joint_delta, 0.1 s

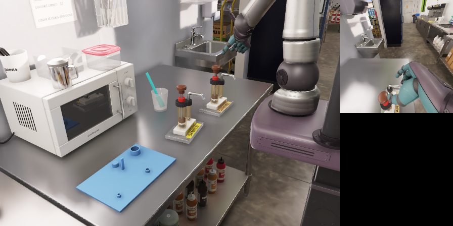R joints 42 8 1 127 80 -20 -9, 392 -344 308, 61 -18 -77, -28 -96 0, 32, tips 15 14 124, 15 79 125, 7 43 74, -10 40 66, -21 39 59. Torso joints 811. Base. Camera -24 889 660, 45 -76 -46, -87 -50 -3

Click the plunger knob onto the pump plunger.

done
